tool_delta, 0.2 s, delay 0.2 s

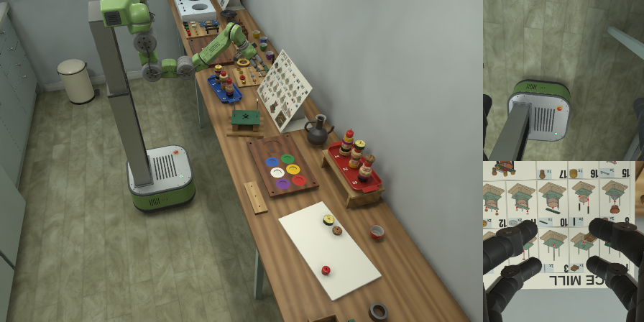R 98 1026 1758, 55 82 16, -28 0 96, 41, tips 18 -29 146, 18 29 147, -18 28 147, -18 -28 146. L -716 1133 2552, 0 100 0, 93 0 37, 126, tips 18 74 147, 18 -74 147, -18 -74 147, -18 74 147. Base. Camera 2141, 0 71 70, 100 0 0

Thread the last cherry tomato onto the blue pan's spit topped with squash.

R499479495499500500499t500500500i500500500m500500500r500500500 L500500500500500500500 B500500500
